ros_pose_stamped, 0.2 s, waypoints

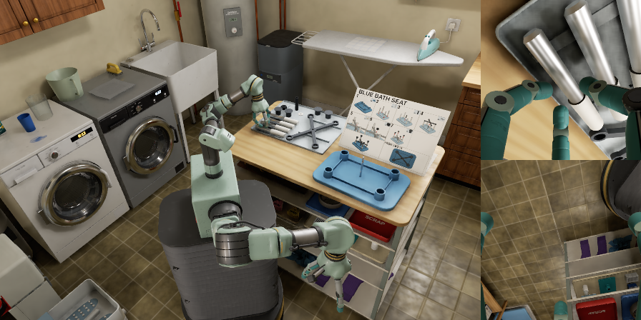R 334 -456 963, 0 0 -100, 0 100 0, 142, tips 0 -82 147, 71 41 147, -71 41 147. L 315 565 893, 15 -15 -98, 71 70 0, 30, tips 0 31 147, 16 -9 147, -16 -10 147. Base. Camera 68 -1017 1952, 5 78 -63, 99 -13 -9
right_pose: {position: {x: 0.3336, y: -0.4557, z: 0.9630}, orientation: {x: 0.000, y: -1.000, z: -0.001, w: 0.001}}
right_gripper: {position: 0.1421}
right_thumb: {thumb_x: 0.0000, thumb_y: -0.0818, thumb_z: 0.1467}
right_index: {index_x: 0.0707, index_y: 0.0408, index_z: 0.1467}
right_middle: {middle_x: -0.0707, middle_y: 0.0408, middle_z: 0.1467}
left_pose: {position: {x: 0.3149, y: 0.5654, z: 0.8935}, orientation: {x: 0.383, y: 0.918, z: -0.041, w: 0.097}}
left_gripper: {position: 0.0295}
left_thumb: {thumb_x: 0.0000, thumb_y: 0.0305, thumb_z: 0.1471}
left_index: {index_x: 0.0163, index_y: -0.0092, index_z: 0.1469}
left_middle: {middle_x: -0.0164, middle_y: -0.0095, middle_z: 0.1468}
base: {forward: 0.0000, left: 0.0000, turn_left: 0.000}

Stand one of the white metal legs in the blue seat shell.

right_pose: {position: {x: 0.3336, y: -0.4556, z: 0.9632}, orientation: {x: 0.000, y: -1.000, z: -0.001, w: 0.001}}
left_pose: {position: {x: 0.3147, y: 0.5640, z: 0.8690}, orientation: {x: 0.382, y: 0.918, z: -0.042, w: 0.098}}
left_gripper: {position: 0.0297}
left_thumb: {thumb_x: 0.0000, thumb_y: 0.0307, thumb_z: 0.1471}
left_index: {index_x: 0.0163, index_y: -0.0091, index_z: 0.1469}
left_middle: {middle_x: -0.0162, middle_y: -0.0098, middle_z: 0.1467}
base: {forward: -0.0001, left: 0.0001, turn_left: 0.000}
